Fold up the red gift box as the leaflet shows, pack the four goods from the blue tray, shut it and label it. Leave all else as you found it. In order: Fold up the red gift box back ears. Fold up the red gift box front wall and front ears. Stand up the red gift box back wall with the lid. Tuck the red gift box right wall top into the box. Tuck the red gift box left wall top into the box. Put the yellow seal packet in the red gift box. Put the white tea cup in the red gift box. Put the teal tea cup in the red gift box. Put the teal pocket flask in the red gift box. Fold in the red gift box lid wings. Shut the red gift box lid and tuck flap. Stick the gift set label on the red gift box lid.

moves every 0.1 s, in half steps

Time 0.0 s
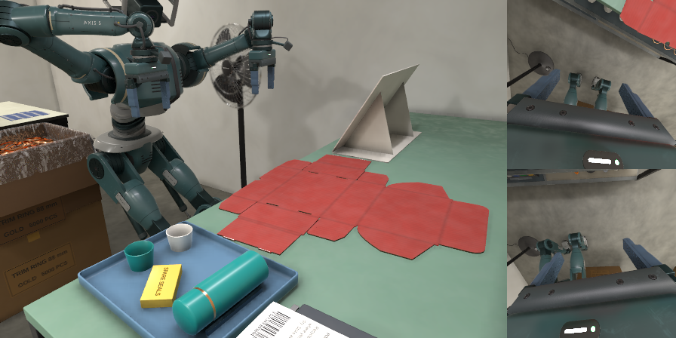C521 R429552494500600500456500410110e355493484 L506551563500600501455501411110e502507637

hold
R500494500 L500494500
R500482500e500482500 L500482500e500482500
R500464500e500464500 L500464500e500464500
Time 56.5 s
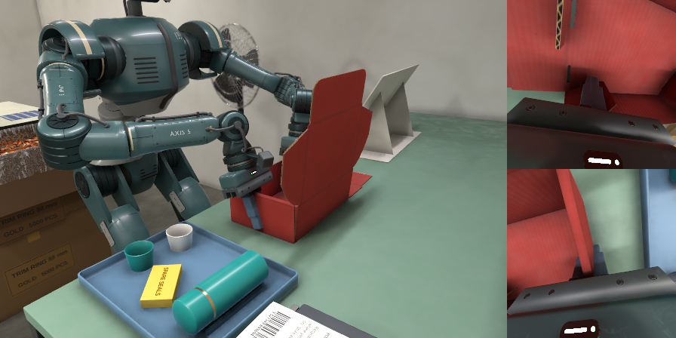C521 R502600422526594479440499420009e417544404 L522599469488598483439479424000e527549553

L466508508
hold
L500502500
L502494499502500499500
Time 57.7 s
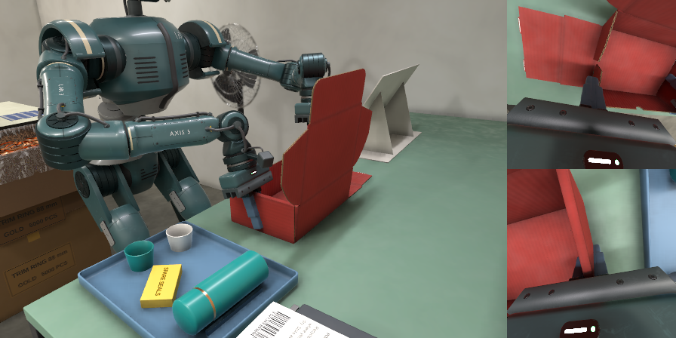C521 R502600422527594480440500420009e417544404 L541579478506599485437492423000e532538560

L602514549502500490500e505486546
L595524559501500493500e502490549
L586534567500498496500e497498554
L579540570e495500553
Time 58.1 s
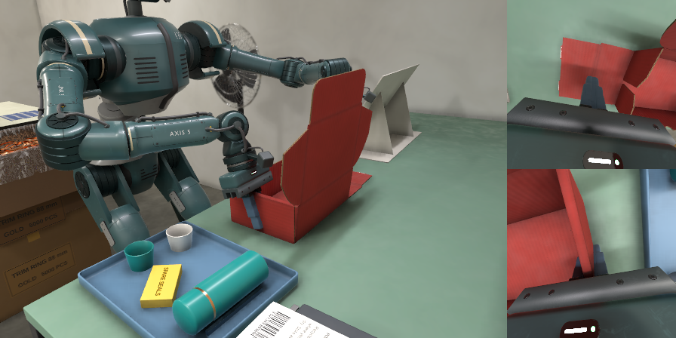C521 R502600422526594480440500420009e417544404 L559584491510598486437495422000e532537569

L573544573
L570548570
L555564557
L539578540
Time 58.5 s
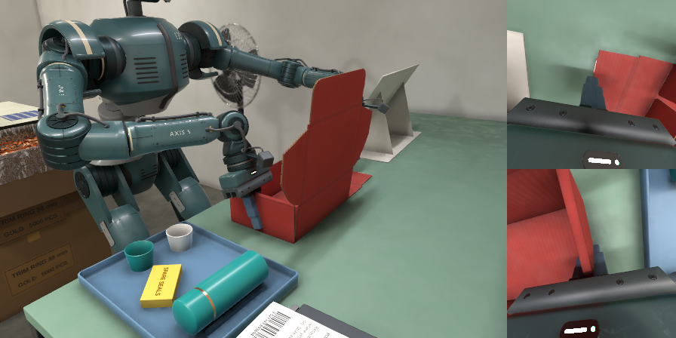C521 R502600422526594480440500420009e417544404 L572594504510598486437495422000e530538578

L520568520
L509546505
L501522497
hold
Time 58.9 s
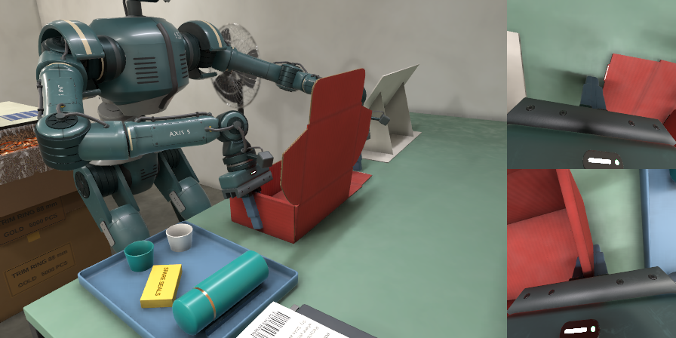C521 R502600422527594480440500420009e417544404 L574603507510598486437495422000e529541578

L499512498500500500500
hold
L497510497
L484508489
L473502483
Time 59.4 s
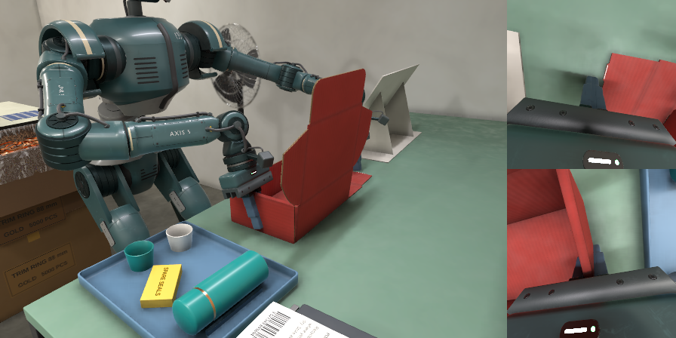C521 R502600422526594480440500420009e417544404 L573603506511598486437496422000e529541578

L472496482
L486486489
L494470492
L491458489
